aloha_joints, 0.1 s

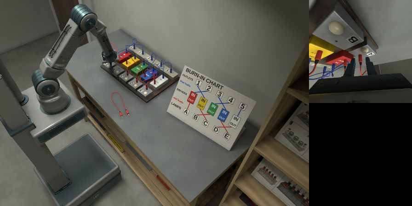R joints 13 39 18 126 99 27 -159, 530 149 80, 32 60 -73, -89 46 0, 29. Torso joints 540. Base. Camera -138 -1042 1164, 44 49 -75, 74 -67 -1
[0.227, 0.682, 0.307, 2.192, 1.730, 0.471, -2.770, 0.26, 0.540, 0.000, 0.000, 0.000]

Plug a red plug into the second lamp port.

[0.186, 0.525, 0.236, 2.202, 1.324, 0.455, -2.332, 0.29, 0.540, 0.000, 0.000, 0.000]
